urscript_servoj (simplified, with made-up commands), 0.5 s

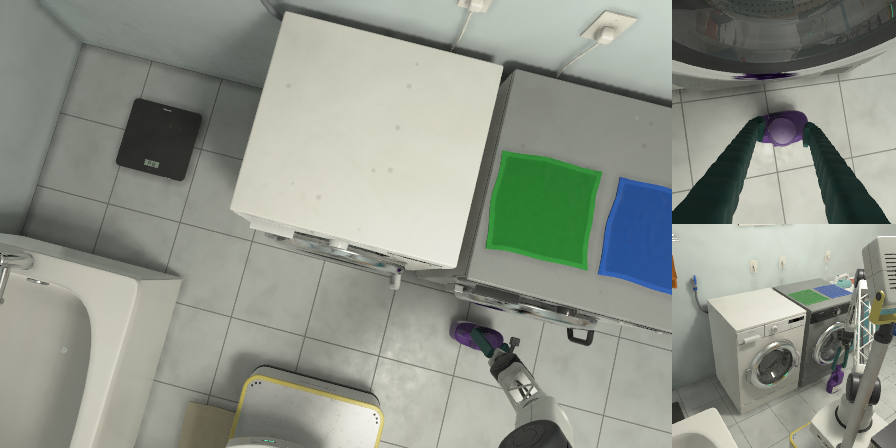R joints 44 53 117 -5 0 -23, 644 -555 286, 13 -12 -98, -27 -96 8, 80. Torso joints 180. Camera 730 49 2171, 10 2 -99, 25 -97 1
servoj([0.7595, 0.9288, 2.0372, -0.0888, -0.0058, -0.4032])
rq_move(148)
set_torso([0.180])

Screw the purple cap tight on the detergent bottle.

servoj([0.7589, 0.9341, 1.9876, 0.0583, 0.0974, -0.6491])
